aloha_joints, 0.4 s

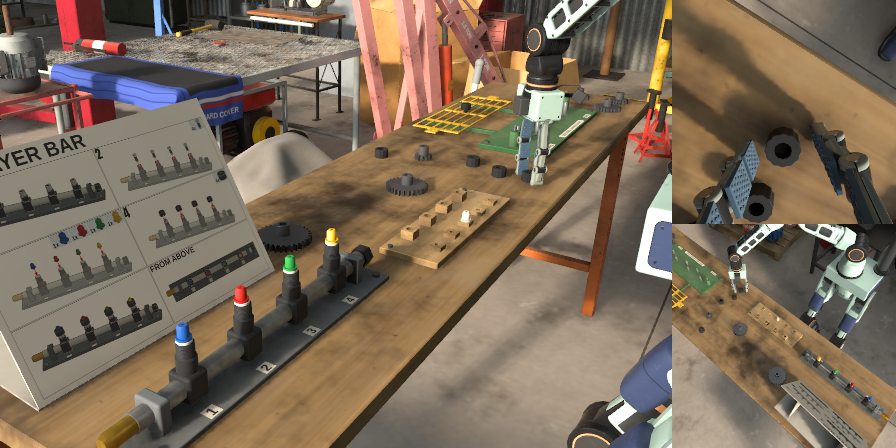R joints 64 66 23 68 -28 51 -82, 419 -484 24, 0 0 -100, -72 70 0, 56. Torso joints 380. Base. Camera 15 924 528, 49 -77 -41, -84 -54 1
[1.121, 1.156, 0.410, 1.192, -0.482, 0.887, -1.426, 0.40, 0.380, 0.000, 0.000, 0.000]

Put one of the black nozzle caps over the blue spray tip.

[1.121, 1.157, 0.410, 1.192, -0.482, 0.887, -1.426, 0.05, 0.380, 0.000, 0.000, 0.000]
